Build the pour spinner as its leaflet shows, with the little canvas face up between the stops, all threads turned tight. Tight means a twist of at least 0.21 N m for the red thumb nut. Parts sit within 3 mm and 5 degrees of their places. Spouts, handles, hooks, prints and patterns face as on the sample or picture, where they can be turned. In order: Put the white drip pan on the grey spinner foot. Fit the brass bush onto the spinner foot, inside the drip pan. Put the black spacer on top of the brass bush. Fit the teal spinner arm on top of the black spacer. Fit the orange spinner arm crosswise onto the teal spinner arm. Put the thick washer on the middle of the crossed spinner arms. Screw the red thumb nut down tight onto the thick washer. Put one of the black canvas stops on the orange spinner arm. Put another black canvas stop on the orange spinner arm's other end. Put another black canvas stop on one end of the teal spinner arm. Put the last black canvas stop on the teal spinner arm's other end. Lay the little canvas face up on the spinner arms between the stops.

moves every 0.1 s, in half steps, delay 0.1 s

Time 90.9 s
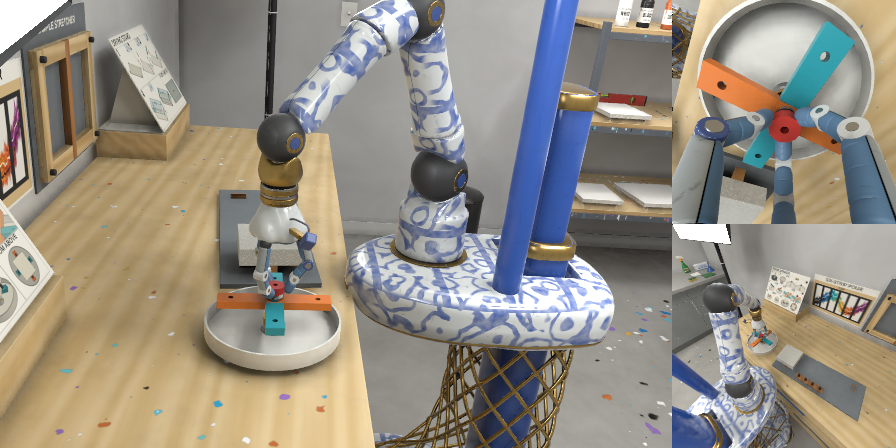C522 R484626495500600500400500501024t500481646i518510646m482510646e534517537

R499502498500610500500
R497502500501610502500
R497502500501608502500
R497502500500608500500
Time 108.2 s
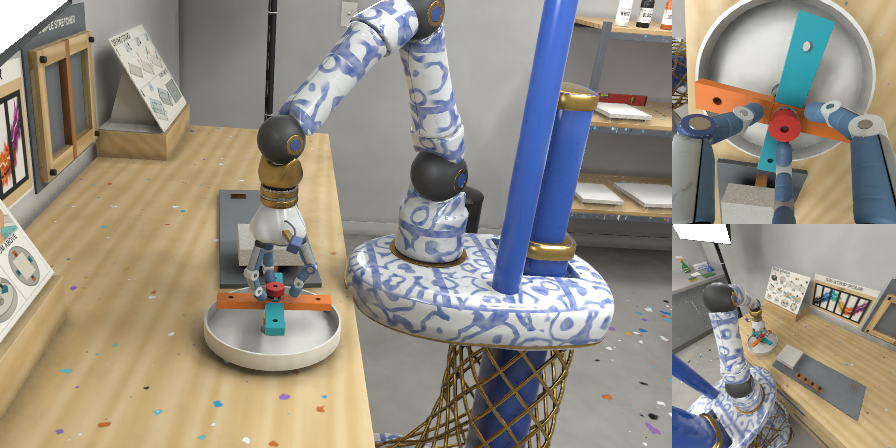C522 R484627495500600500400500505046t500469647i527515647m473515646e534517537

R500500500500392500500
R500500500500390500500
R500498500499392498500
R500498500499392498500
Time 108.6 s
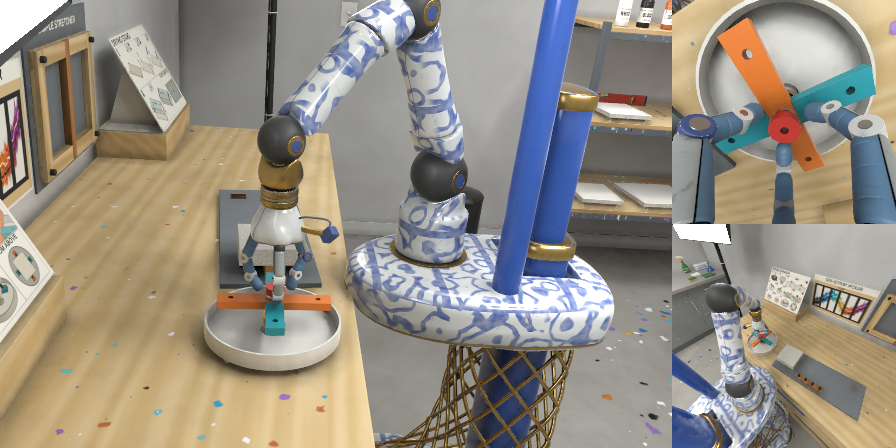C522 R483627495500600500429500429046t500469647i527515647m473515646e533517539

R500500500500390500500
R500500500500392500500
R500500500499392498500
R500500500497392500500
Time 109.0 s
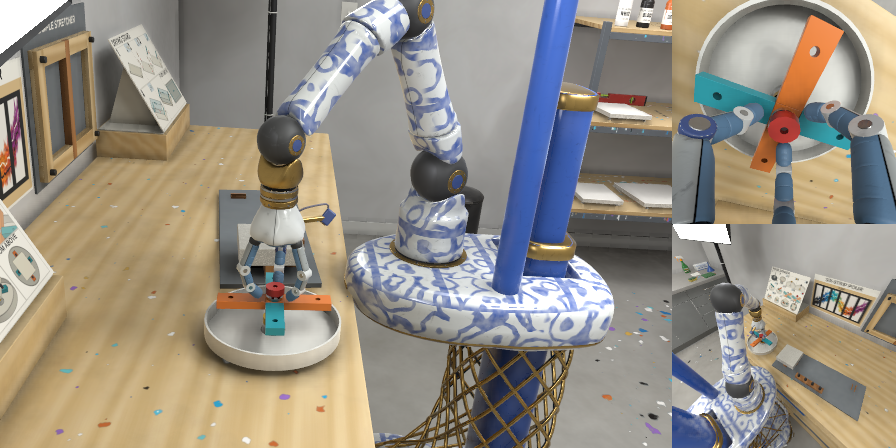C522 R483627495500600501505501400046t500469647i527515647m473515646e530517541

R500498500498390501500
R500498500500390500500
R500500500500392500500
R500500500498392501500
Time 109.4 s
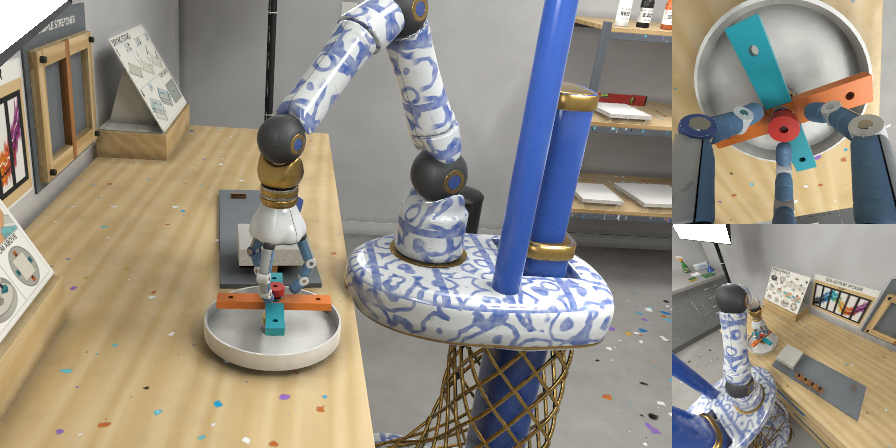C522 R483627495500600500577500436046t500469647i527515647m473515646e528517544

R501500502498394501500t500502500i498499500m501499500
R501500502500400500500t500505498i494497498m506497498
R500500500500414500500t500501500i499499500m501499500e494502505
R500498500500448500500
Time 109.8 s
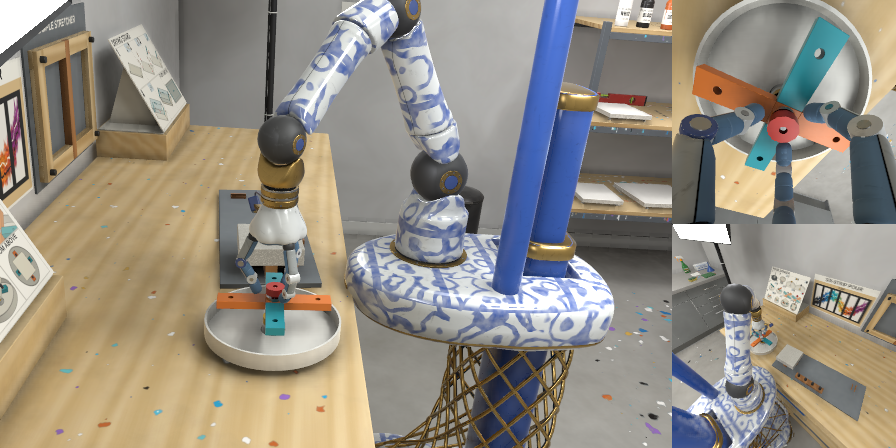C522 R484627495500600500599500511043t500471646i526515646m474515646e525518547

R500498500m498501501
hold
Rt500503500i498499500m502499500
Rt500508500i493496500m507496500
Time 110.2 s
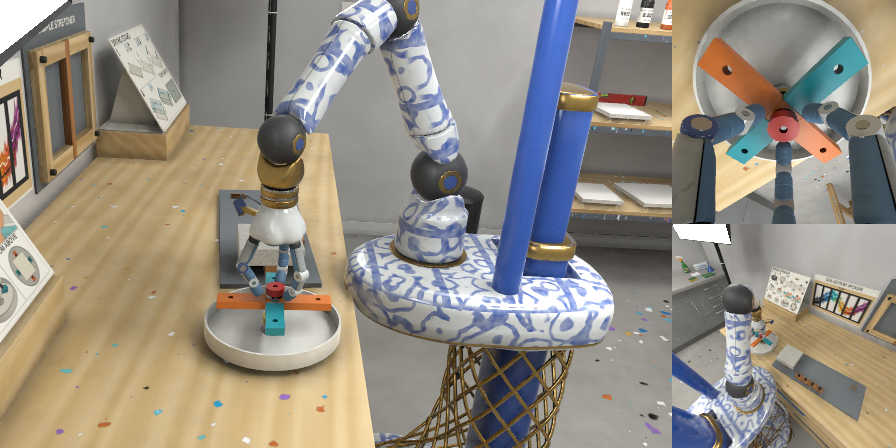C522 R483627495500600500594500534042t500470647i526514646m475514646e525518547

Rt500512500i490495500m510495500
Rt500503499i496498499m503498499
Rt500510496i487493494m513493494
Rt500519489i477487485m523486485
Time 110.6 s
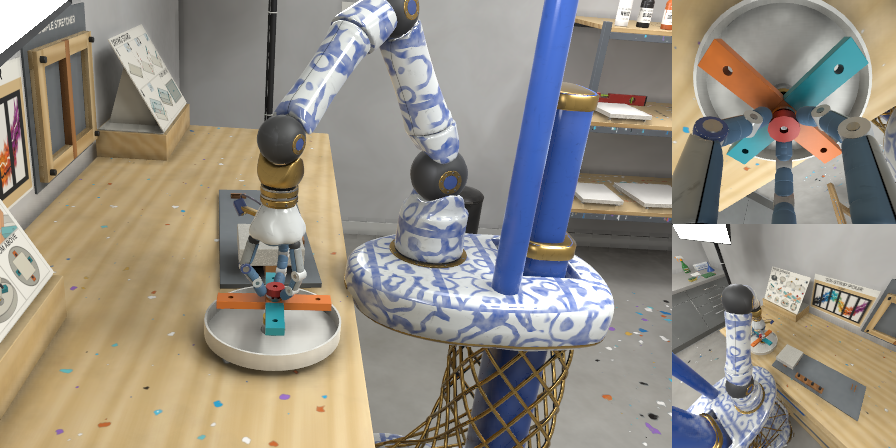C522 R483627495500600500594500533029t500478647i520511647m480511647e525518547

Rt500526486i470483479m530483479
hold
Rt500523487i472483480
hold
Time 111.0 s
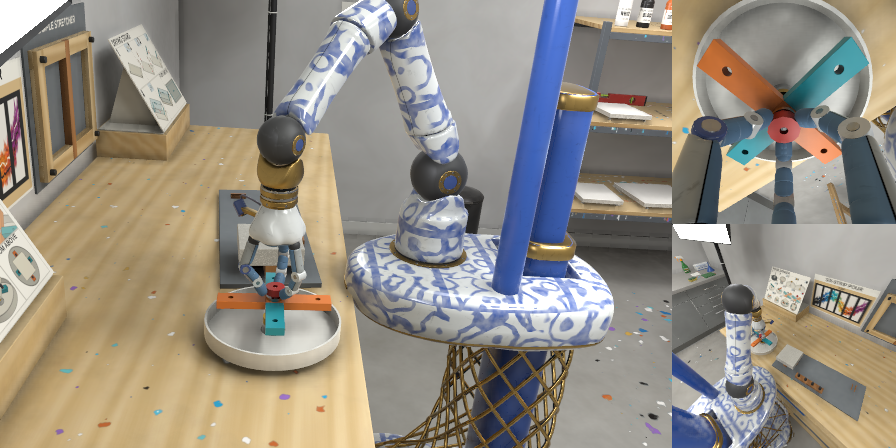C522 R483627495500600500594500533025t500480645i518510645m482510645e525518547

hold
R500498500500536500500
R501498502500576500500
R501498502500596500500m527482481
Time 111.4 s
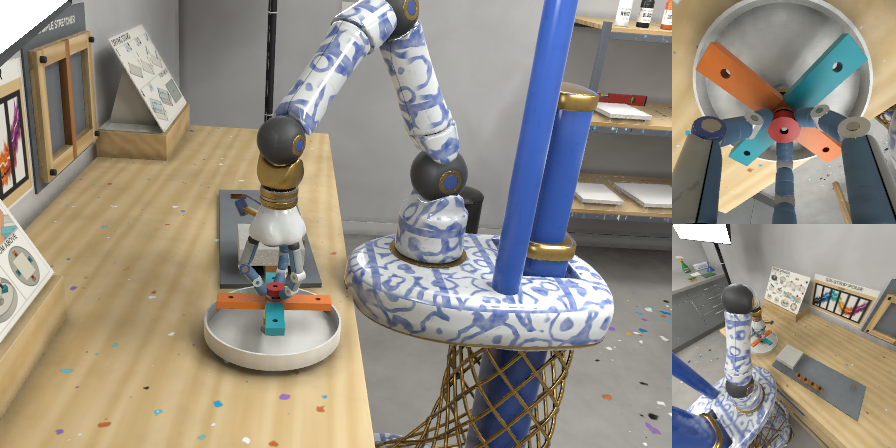C522 R483627495500600500597500523025t500480645i518509645m483511645e525518546

R501498502500604500500
R501498502502608499500
R501498502502610499500i470486480m526481481
R501498502500608500500
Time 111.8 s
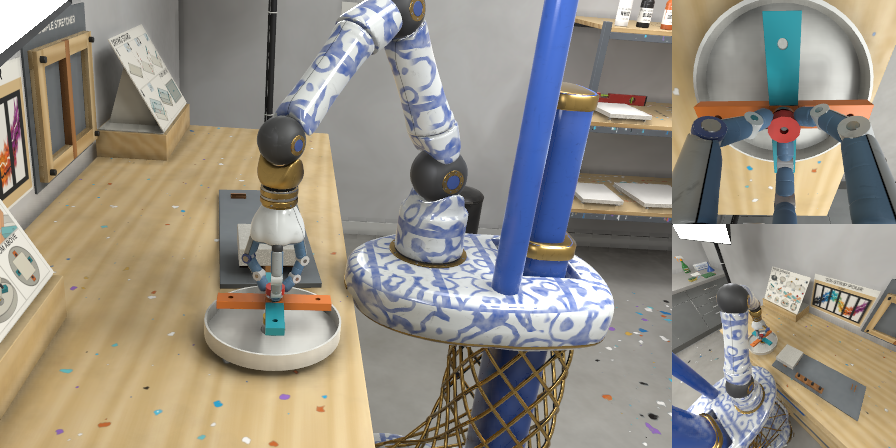C522 R483627495500600500585500448025t500480645i519509645m483511645e528517544

R501498502500608500500
R500498500502610499500
R500498500502610499500
R501498502501608502500
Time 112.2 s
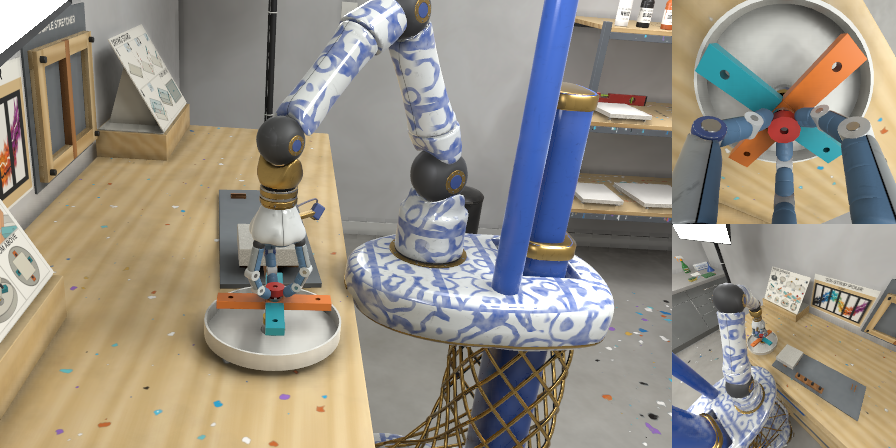C522 R483627495500600500508500400025t500480645i518510645m483511645e530517541

R501498502501608502500
R500498500500610500500
R500498500500610500500
R500498500500610500500
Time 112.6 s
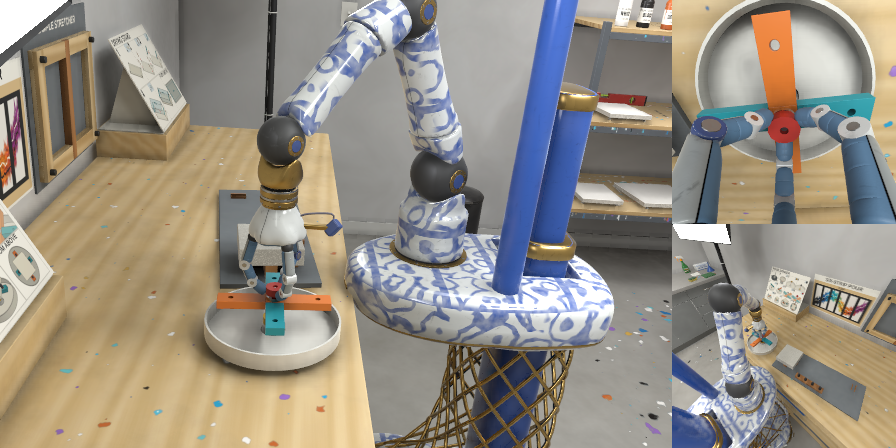C522 R483627495500600500440500420025t500480645i518510645m483511645e532517540

R500500500502608499500
R500500500502608499500
R500498500501610502500
R501500502501610502500e516500485
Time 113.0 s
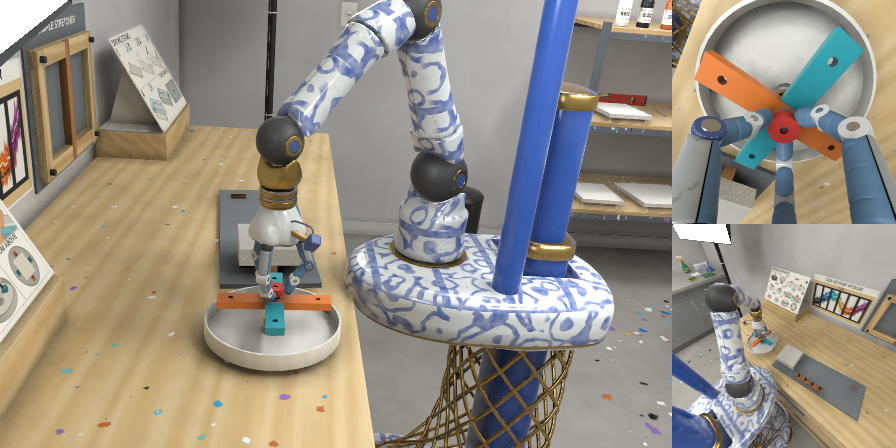C522 R483627495500600500400500491025t500480645i518510645m483511645e534517537

R501500502500608500500
R500500500500608500500m526481481
R500500500500610500500
R500500500502610499500
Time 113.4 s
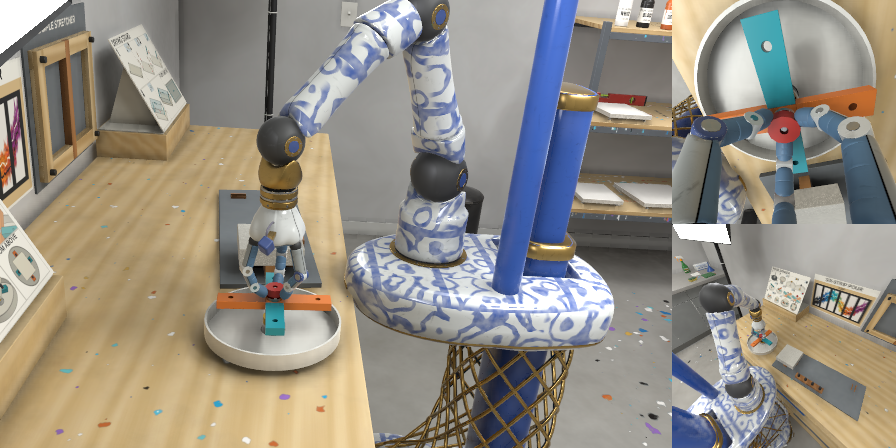C522 R483627495500600500426500568025t500480645i518510645m483511645e536517534

R500500500502610499500
R501500502503610500500
R501500502501608502500t500517492i477489487m520485487
R500500500500600500500t500506498i492496497m507495497
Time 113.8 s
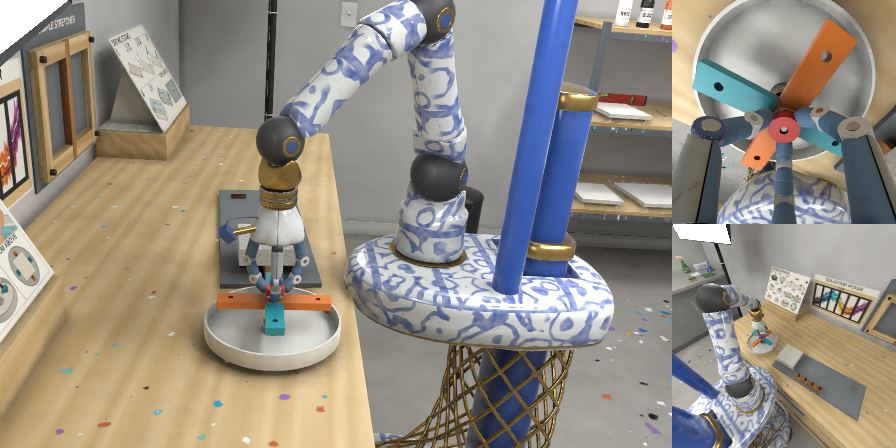C522 R483627495500600500501500600025t500479645i518510645m483510645e539517532

R500500500500584500500t500499500i500501500m500501500
R500500500502550499500i501501500m499501500
R500500500500512500500t500499500i501501500m499500500
R498500501500466500500t500498500i501501500m498500500
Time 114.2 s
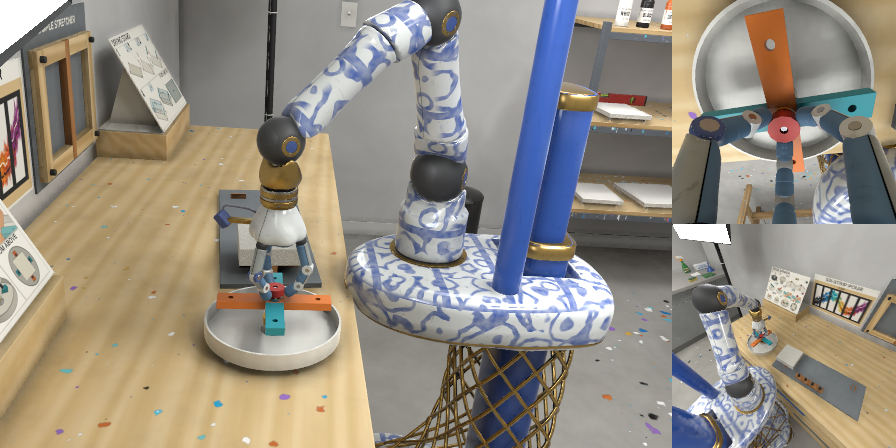C522 R484627495500600500558500582029t500477646i520510646m481512646e540518530

R501500502500428500500t500494500i505503500m495502500
R500500500500406500500t500492500i507504500m492504500
R500500500498394501500i506504501m494504501
R500500500497392500500
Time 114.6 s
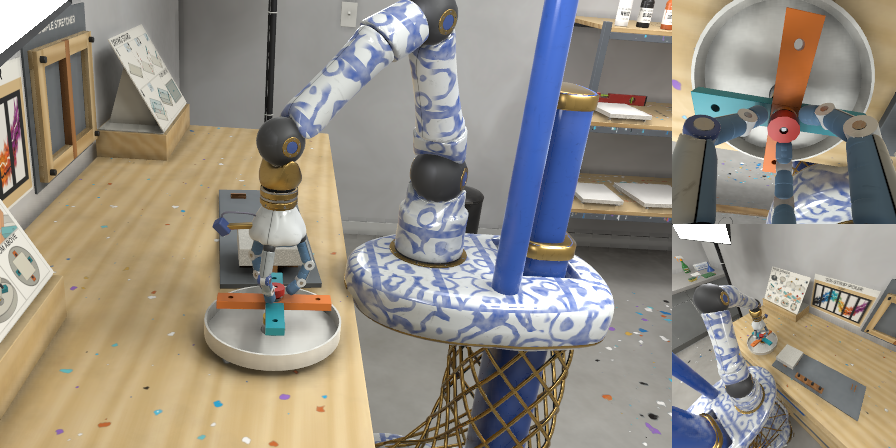C522 R484627495500600501515499599038t500472646i524513646m477513646e539517531

R500498500499392498500t500499501
R500498500500390500500
R500500500500390500500
R498500501499392498500
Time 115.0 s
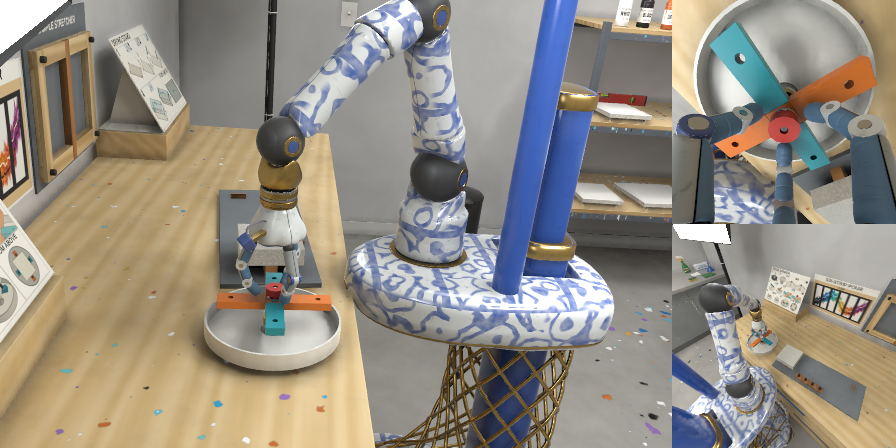C522 R484627495500600500437500577046t500469647i527515647m473516647e536517534

R498500501497392500500
R500498500498392501500
R502498499500392500500
R500500500500392500500
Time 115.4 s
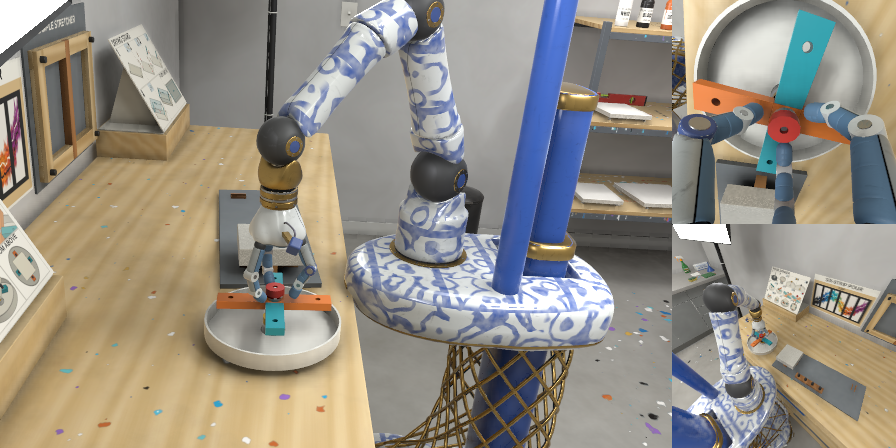C522 R483627495500600500400500505046t500469647i527515647m473516647e534517537

R498500501499392498500e495500507
R501498502499390498500
R502500499500390500500
R500500500498392501500
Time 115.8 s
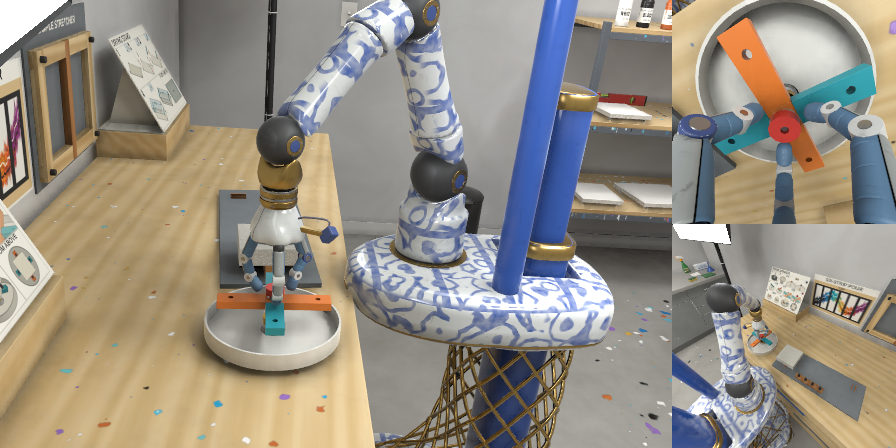C522 R484627495500600500429500430046t500469647i527515647m473516647e533517539

R498500501500392500500
R500498500500392500500
R500500500499392498500
R500500500499392498500
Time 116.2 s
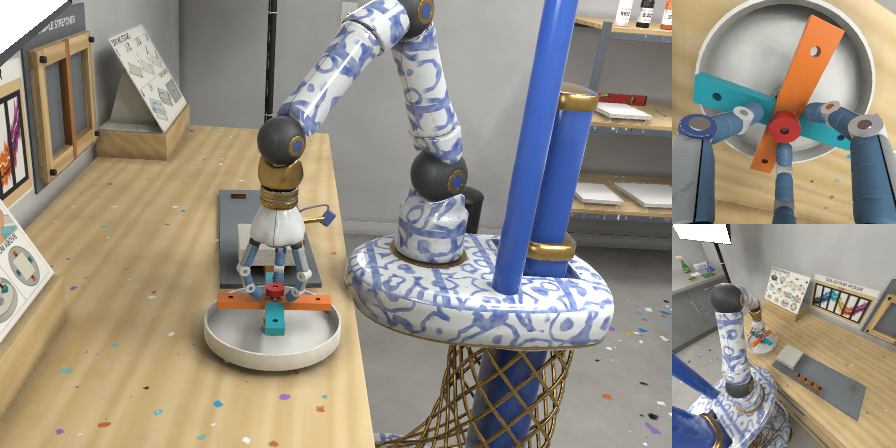C522 R483627495500600500505500400046t500469647i527515647m473516647e530517541

R500500500500392500500
R500498500498390501500
R501498502498390501500
R501500502500392500500
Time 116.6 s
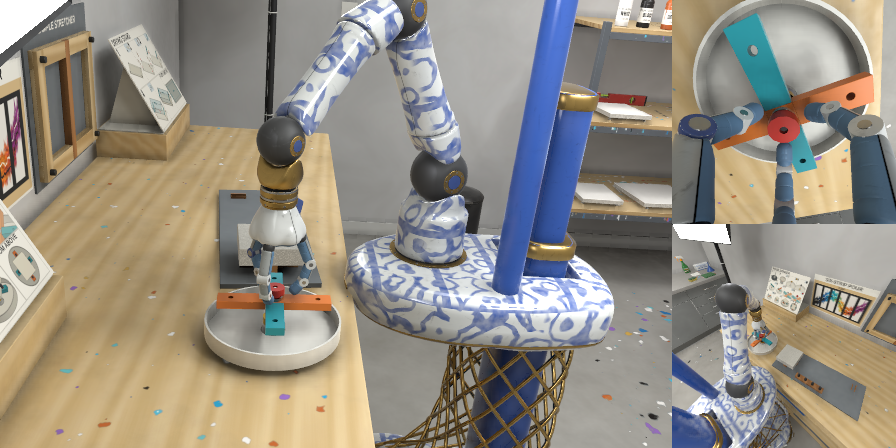C522 R483627495500600500577500436046t500469647i527515647m473516647e528517544

R500500500500392500500t500501500m500499500
R500500500500400500500t500505498i494497498m506496498
R500500500500416500500t500502500i499499500m501499500
R500500500499450498500t500506498i493496498m507496498
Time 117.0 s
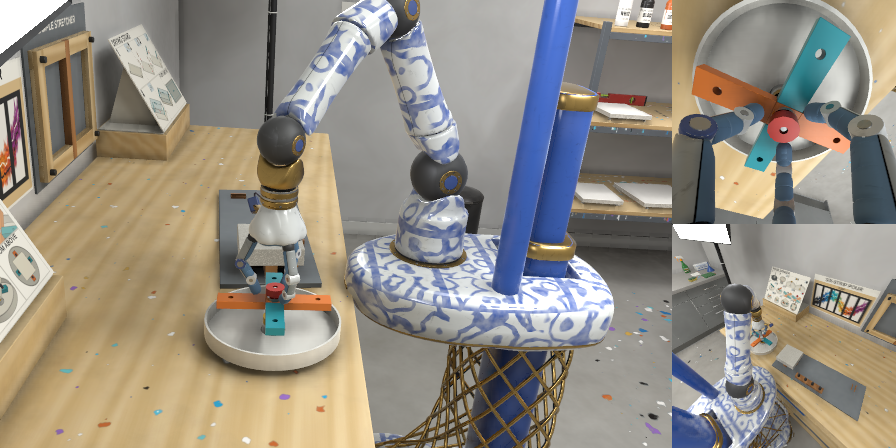C522 R484627495500600501599500512044t500470647i526515646m474515646e525518547

Rt500499501i501501501m498501501
R500498500500498500500
Rt500500501i500500501m500500501
R500500500t500507500i494496500m507496500
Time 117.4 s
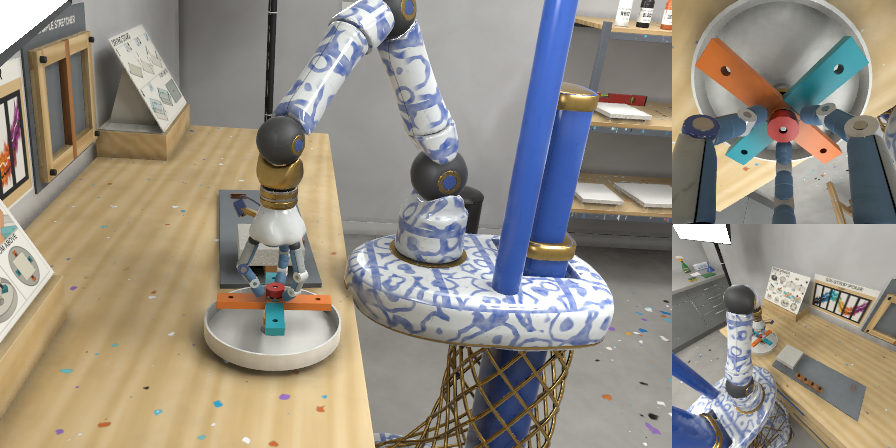C522 R484627495500600500594500534039t500472646i524514646m476514646e524518548

Ri495497500m505497500
Rt500507498i491495497m509495497
Rt500516493i481489490m519489490
Rt500524487i471483480m529483480
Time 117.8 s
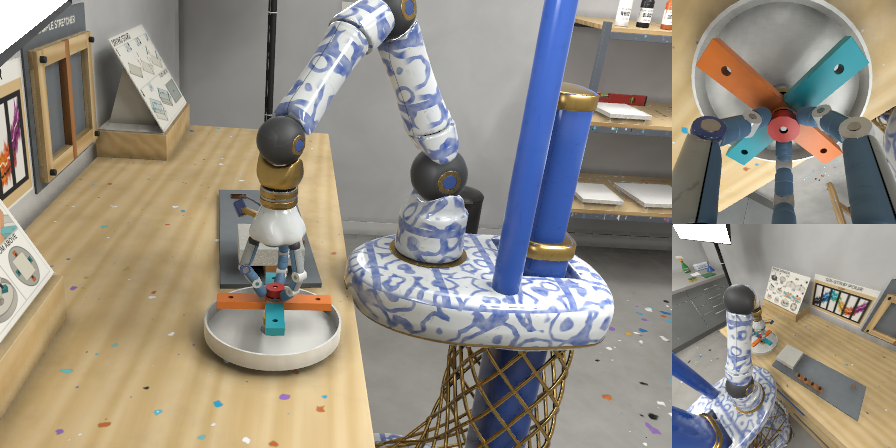C522 R483627495500600500594500533028t500477647i519511646m481511646e524518547

Rt500525486i471483479m529483479
hold
Ri472484480m528484480
Rt500523487
hold
R500498500500506500500
R500498500500536500500
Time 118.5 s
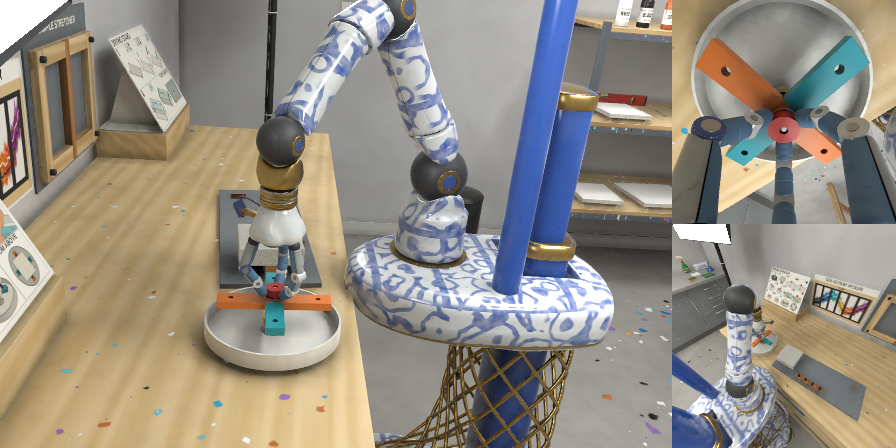C522 R483627495500600500594500533024t500480645i517510645m483510645e524518547

R500498500500570500500e516494487
R501498502500592500500
R501498502501602502500
R500498500501604502500
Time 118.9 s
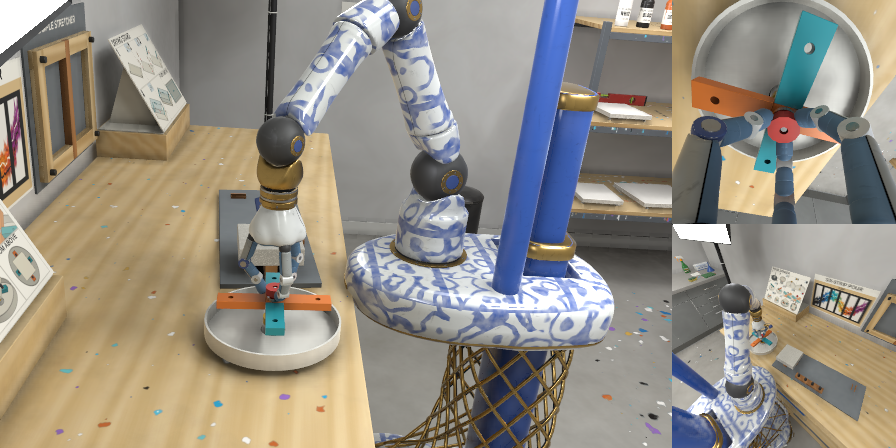C522 R483627495500600500597500478024t500480645i517510645m483511645e526517545

R500498500500604500500
R501498502500606500500
R501498502502606499500
R500498500502606499500
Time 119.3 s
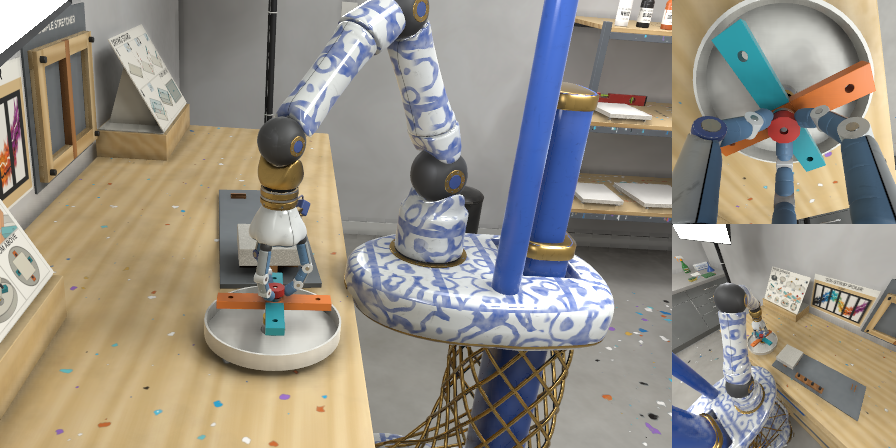C522 R483627495500600500551500414024t500480645i517510645m483511645e529517543

R500498500500606500500
R501498502500604500500
R501498502502604499500
R501498502502606499500m527482480
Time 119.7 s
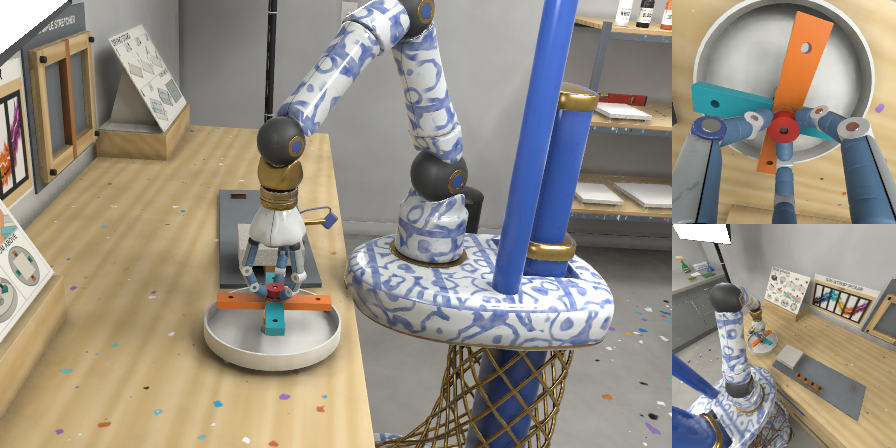C522 R483627495500600500473500404024t500480645i518510645m483511645e531517541

R501498502501604502500
R501498502501598502500
R501498502500586500500
R501498502500570500500
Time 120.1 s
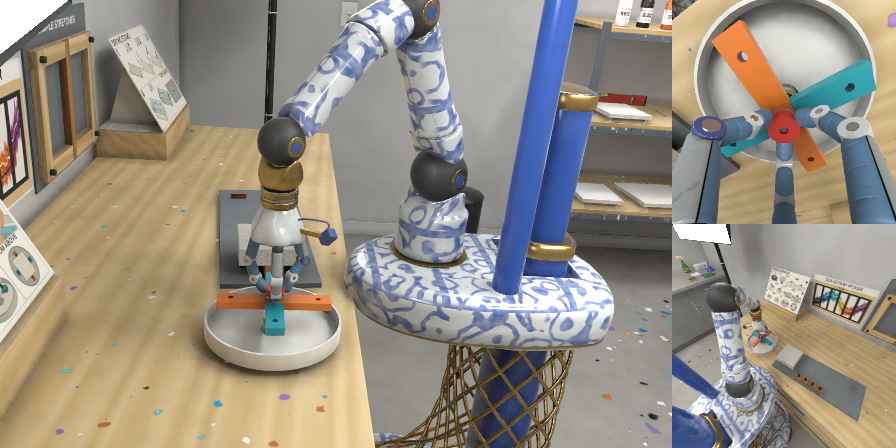C522 R483628495500600500414500448024t500480645i518510645m483511645e533517539

R501498502502556499500
R500498500502554499500
R500498500500558500500
R501498502500560500500i469486480m525480481
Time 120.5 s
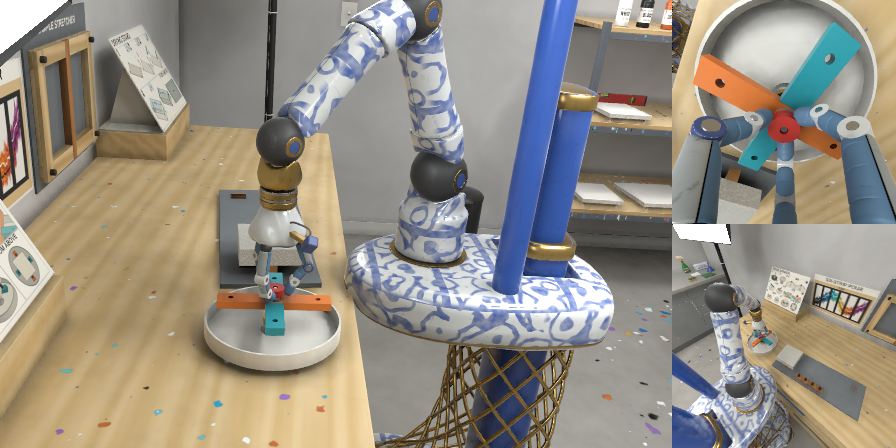C522 R483628495500600500400500491024t500480645i519508645m484511645e534517537

R500498500500558500500
R500498500500542500500
R500498500500528500500
R500498500500522500500i468488479m523478481
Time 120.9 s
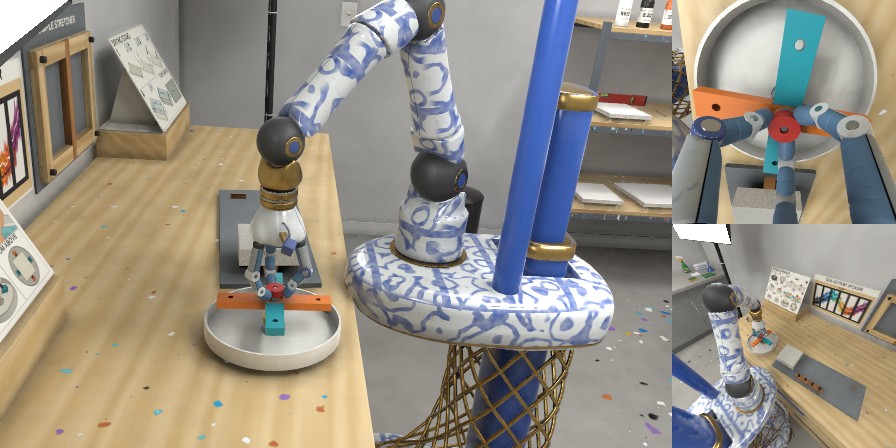C522 R483628495500600500404500527024t500480645i519508645m485512645e535517536

R500498500500522500500
R500500500500494500500
Ri467490479m522477481
hold
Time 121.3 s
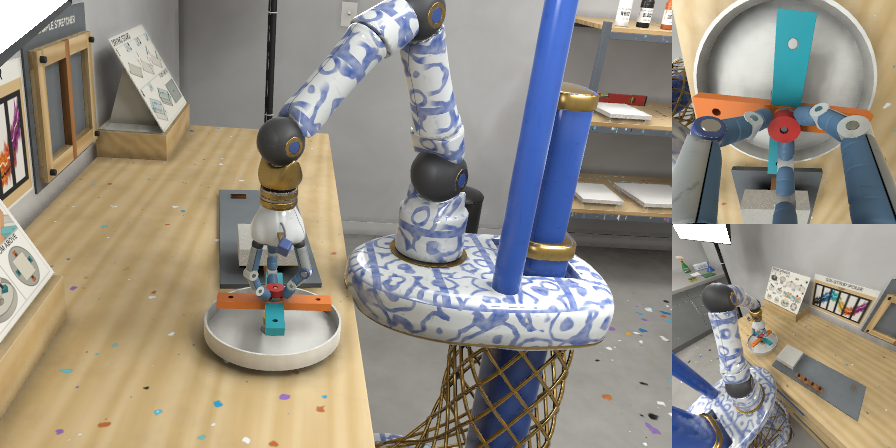C522 R483628495500600500405500530024t500480645i519508645m484511645e535517536

hold
hold
R500500500500510500500
R500500500500516500500
R500500500500512500500
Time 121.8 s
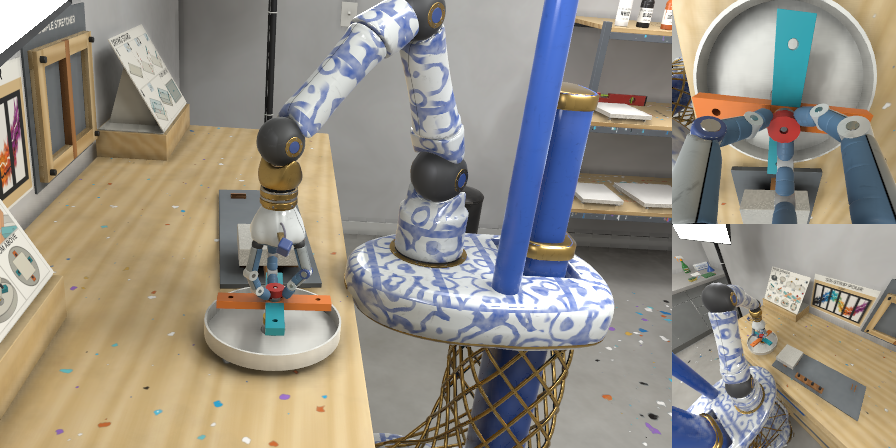C522 R483628495500600500406500534024t500479645i519509645m484511645e535517536

hold
Ri467489479m522477481
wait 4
R500502500t501523487i467490479m522476481
hold
hold
Rt500512495i482493492m513489493
Rt500501500i499500500m501500500
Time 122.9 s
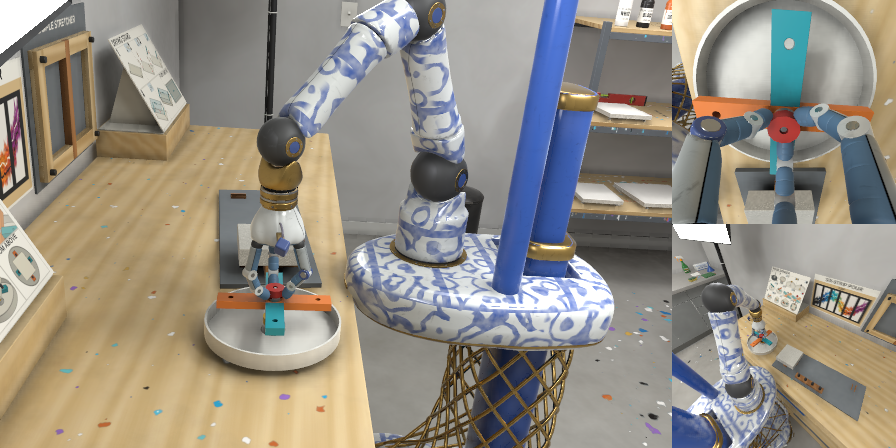C522 R483628495500600500407500536024t500479645i519509645m484511645e535517536

Rt500499500i501500500m499500500
Rt500499500i501501500m498500500
Rt500498500i500501500m498500500
Rt500498500i501502500m498500500
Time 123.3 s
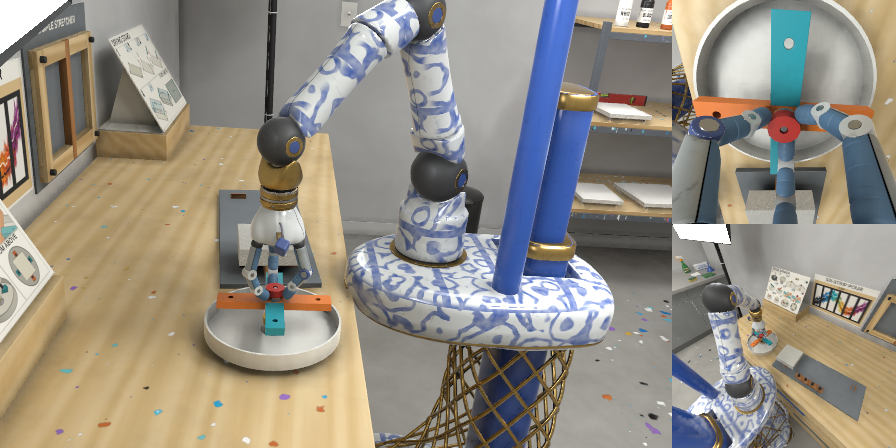C522 R483628495500600500407500537029t500477646i521509646m483513645e535517536

Rt500497500i502503500m497501500
hold
Ri502502500m497501500
Rt500498500i502502500m497501500
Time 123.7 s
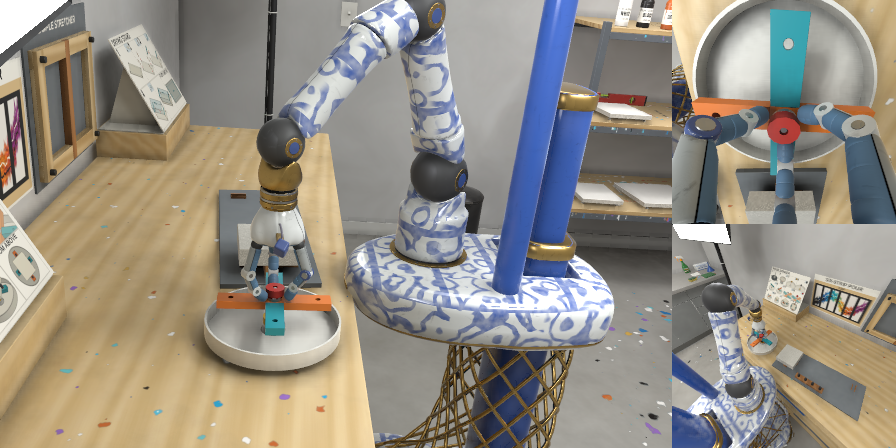C522 R483628495500600500407500537034t500474646i522511646m480513645e535517536

R501488502t500501501i499501501m498499501
R500466503t500506499i492497498m506495498
R499452518t500501501i499501501m499499501
R501454546t500502499i497499499m502499499
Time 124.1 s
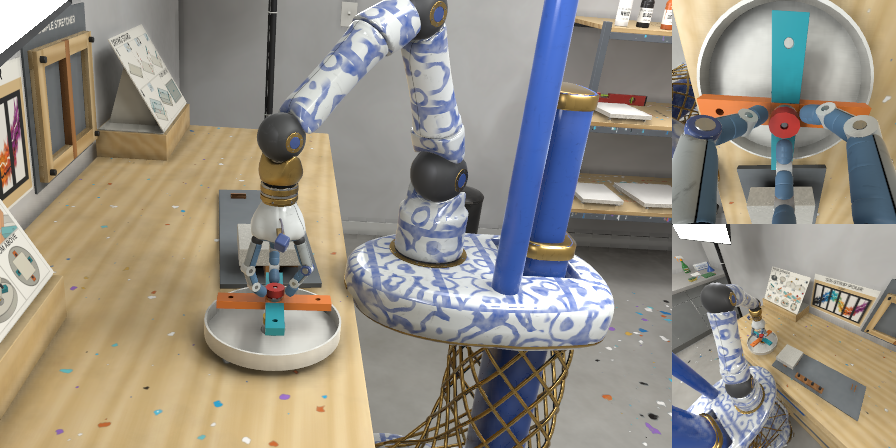C522 R483624495500600500407500537034t500475646i522512646m478513646e536516538

R499462572t500511496i487492494m513493495
R499474591t500501500i500499501m500500501
R499486601t500504499i495497499m505497499
R500494605t500494503i507504504m494503504
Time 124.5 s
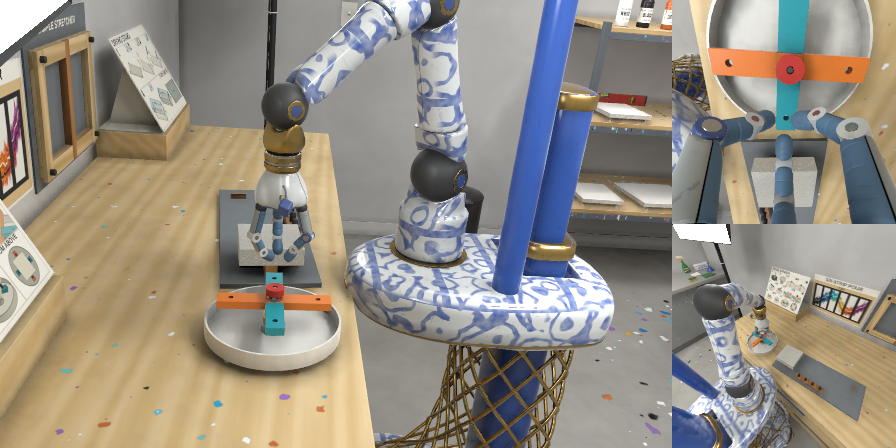C522 R484616510500600499407500537016t500483644i513508643m486508643e543512548

R500498605i504503502m496502502
R500502605
R499504607
R499506607
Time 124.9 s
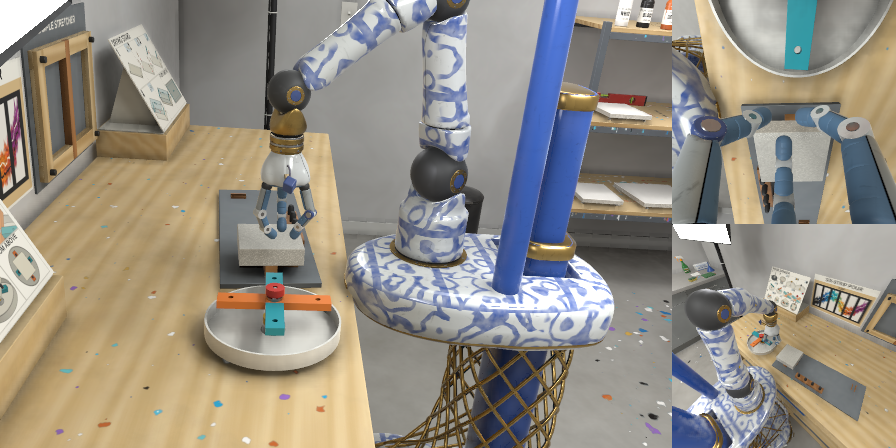C522 R484616533500600499407500537028t500477647i519511647m481511646e549510557

R499508604
R499510604
R499512604
R499514604
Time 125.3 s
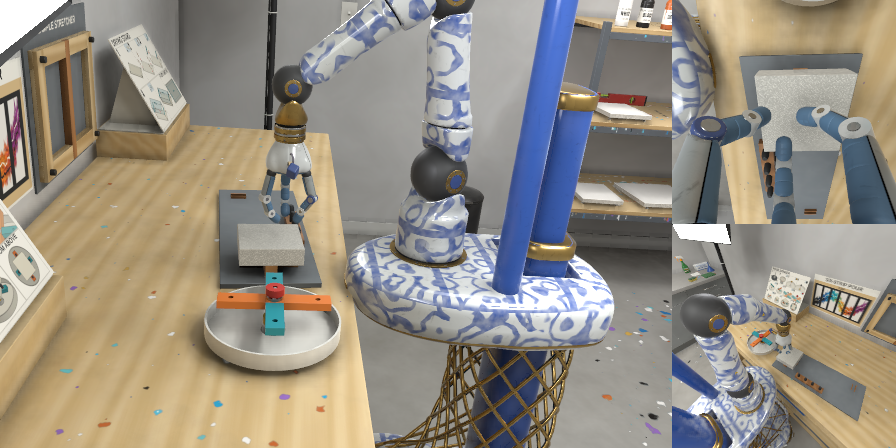C522 R484617556500600499407500537029t500477647i519511647m480511647e552510562

R497514605
R497516605
R499518604
R497520605
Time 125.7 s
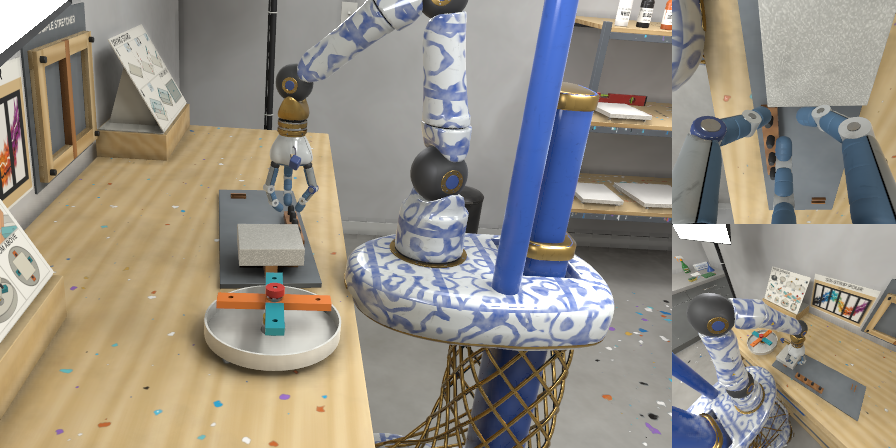C522 R484620579500600499407501537029t500477647i519511647m480511647e548510563

R497520605
R499522604
R498526602e429520511
R498532602e425526519
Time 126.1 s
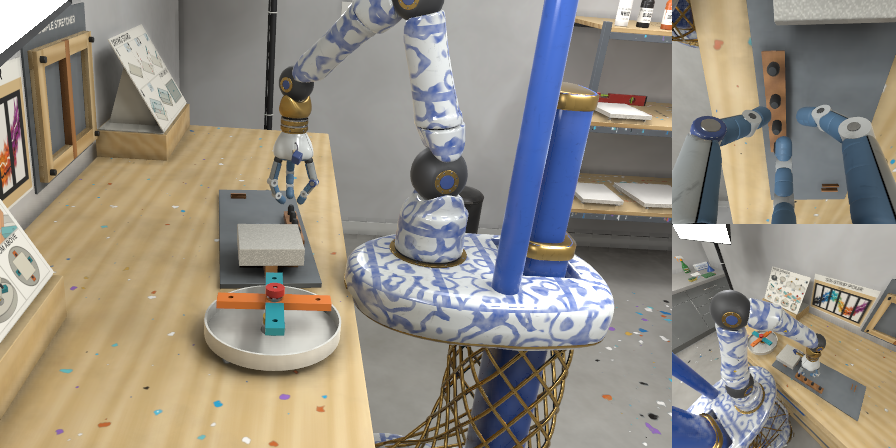C522 R485625602501600499407501537029t500477647i519511647m480511647e536512564

R498532587e436526526
R501532561501502502500
R501524536
R500512513
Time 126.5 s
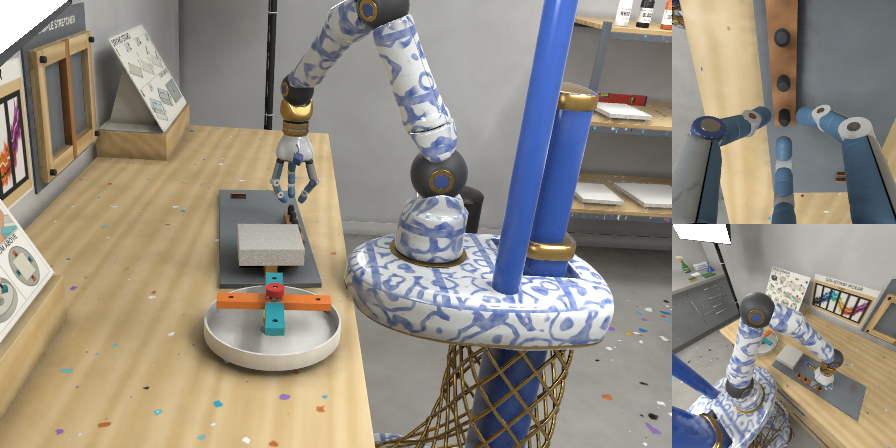C522 R485632620501600499407501538029t500477647i519511647m480511647e522518570

R498502501
hold
hold
hold
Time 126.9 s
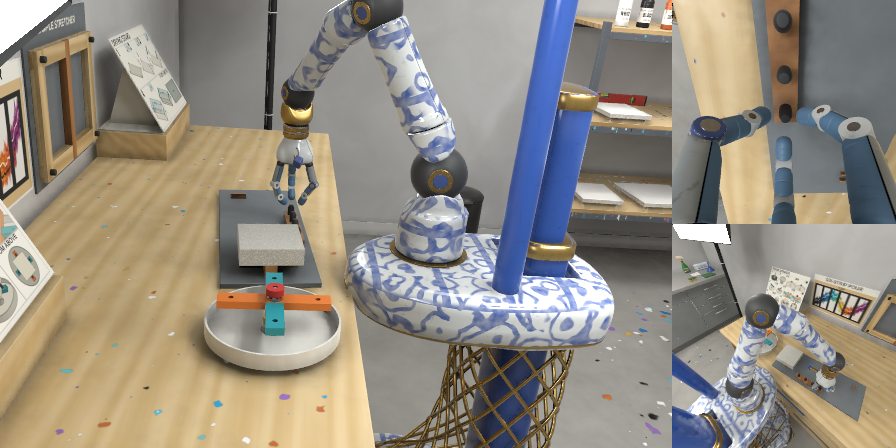C522 R485633622500600500407500538029t500477647i519511647m480511647e521519571

R498504501
R497508500
R497510500
R498514501
R500522500
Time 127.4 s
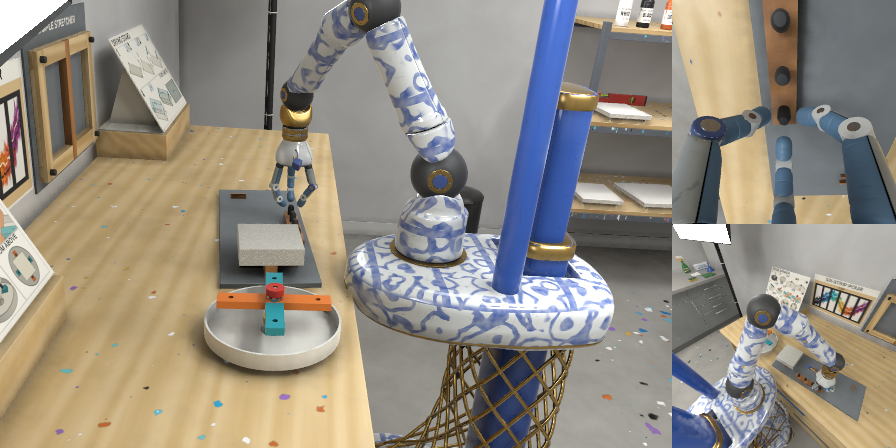C522 R484635622500600500407500538029t500477647i519511647m480511647e520519571

R500530500
R500520500
R500506500
hold
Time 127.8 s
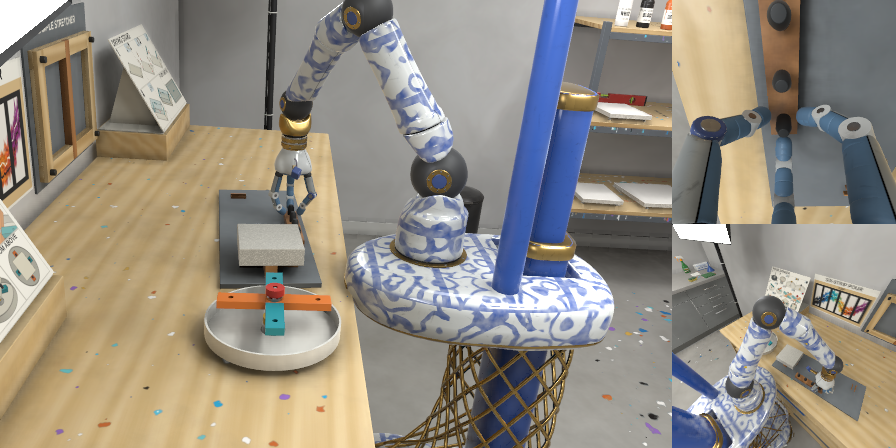C522 R484640622500600500407500538029t500477647i519511647m480511647e517521573

Rt500504500i498498500m502499500
Rt500506500i496497500m504498500
Ri495497500m504498500
Rt500506500i495497500m505498500
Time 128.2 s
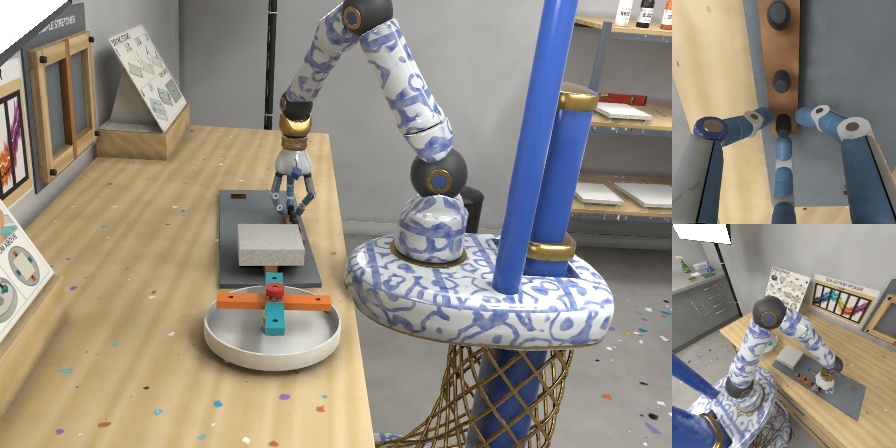C522 R484640622500600500407500538025t500480647i518510647m482511647e517521573

Rt500506500i495497500m505497500
Rt500506500i495497500
Rt500506500i495497500m505497500
Rt500506497i493496496m506496497
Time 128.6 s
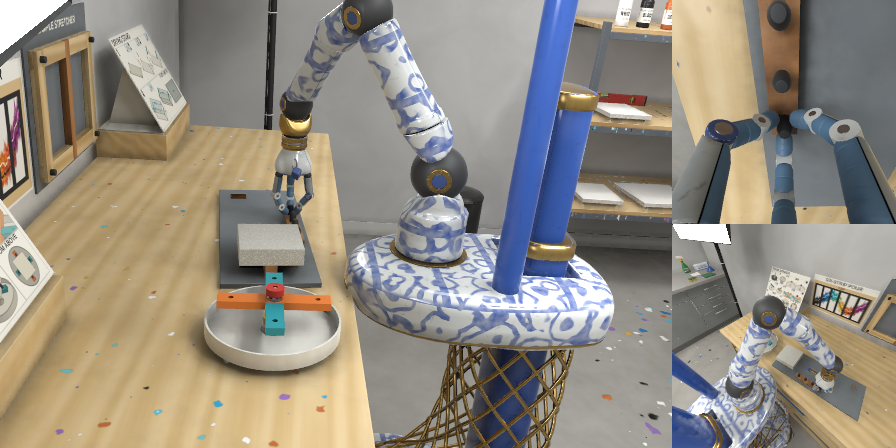C522 R484640622500600500407500538014t500486647i513507647m486508647e517521573

Rt500516490i480489486m519489487
Rt500525483i470483475m530483476
Rt500528481i467481471m533481472
Rt500526482i468481472m532482473
